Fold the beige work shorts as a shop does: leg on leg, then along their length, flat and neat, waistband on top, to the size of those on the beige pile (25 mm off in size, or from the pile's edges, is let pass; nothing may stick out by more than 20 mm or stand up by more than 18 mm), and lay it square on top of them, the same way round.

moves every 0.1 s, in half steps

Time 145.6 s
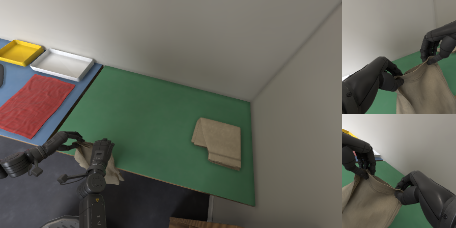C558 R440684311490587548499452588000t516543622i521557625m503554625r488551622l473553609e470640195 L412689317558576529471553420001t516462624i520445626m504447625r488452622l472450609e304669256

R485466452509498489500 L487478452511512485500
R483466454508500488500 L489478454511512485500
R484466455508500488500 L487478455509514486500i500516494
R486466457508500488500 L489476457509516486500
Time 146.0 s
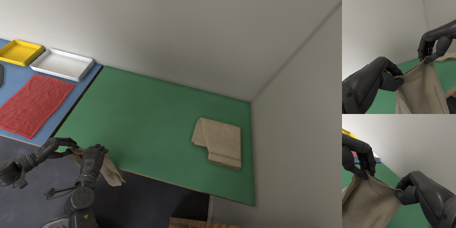C558 R438678302497585553495447584000t516543622i521557625m503554625r488551622l473553609e473643186 L410684308568567529470562427001t516461624i522445626m504446625r488452622l472450609e297673251

R486468459506500489500 L490478461511516488500l500501500
R485470462506500489500e512494474 L491478465511514488500
R487474467505500490500e510494478 L491480468511514488500
R489476470505500490500e508496479 L491482471509514489500i496514494
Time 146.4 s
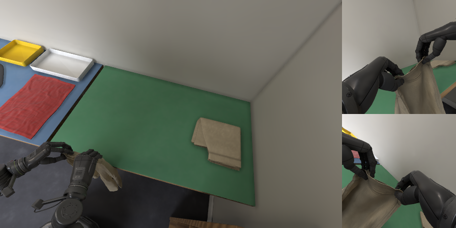C558 R436672295504582557491444582000t516543622i521557625m503554625r488551622l473553609e476643180 L409680301576559526468569435000t516461624i524446626m504446625r488452622l472451610e292675246

R489478472505500493500 L492486475509512492500
R493480477505502493500 L493486480508510493500
R494484481503502495500 L495488483506508495500
R495490488 L496490490t503478491
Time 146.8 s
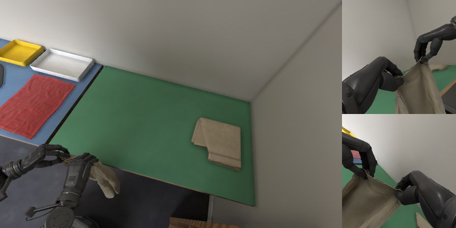C558 R435669291508580559489442581000t516543622i521557625m503554625r488551622l473553609e476643176 L408678297580555524467574441000t515461624i520445626m504446625r488452622l472451609e289676243

R496494495 L499496496502502499500
L499498498
hold
hold
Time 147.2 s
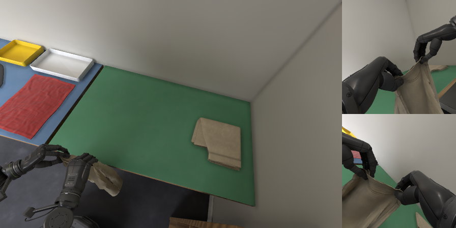C558 R435669291508580559489442581000t516543622i521557625m503554625r488551622l473553609e476643176 L408678297580555523467574441000t515461624i520445626m504446625r488452622l472451609e289676243

hold
R499496498
hold
hold
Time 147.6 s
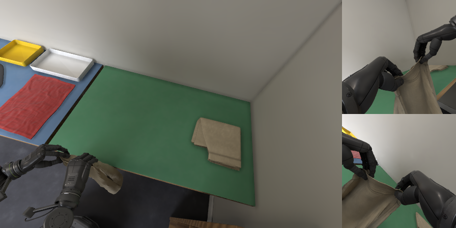C558 R435669291508580559489442581000t516543622i521557625m503554625r488551622l473553609e477643176 L408678297580555523467574441000t515461624i520445626m504446625r488452622l472451609e289676243

hold
hold
hold
R497498500 L496496495
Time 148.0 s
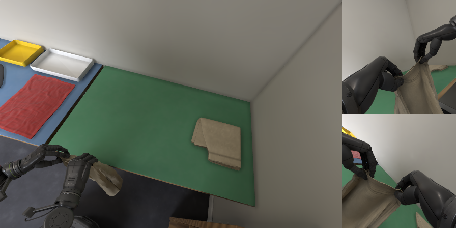C558 R435669291508580559489442581000t516543622i521557625m503554625r488551622l473553609e477643176 L408678297580555523467574441000t515461624i520445626m504446625r488452622l472451609e289676243

L496494495
R497496500
hold
hold
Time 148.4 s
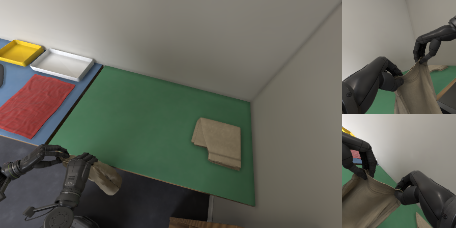C558 R434669291508580559489442581000t516543622i521557625m503554625r488551622l473553609e476643176 L408677297580555523467574441000t515461624i520445626m504446625r488452622l472451609e289676243

hold
hold
hold
hold
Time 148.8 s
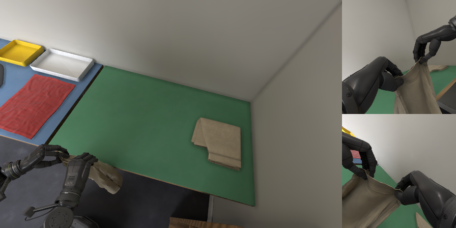C558 R434669291508580559489442581000t516543622i521557625m503554625r488551622l473553609e476643177 L408677297580555523467574441000t515461624i520445626m504446625r488452622l472451609e289676243

hold
hold
hold
hold
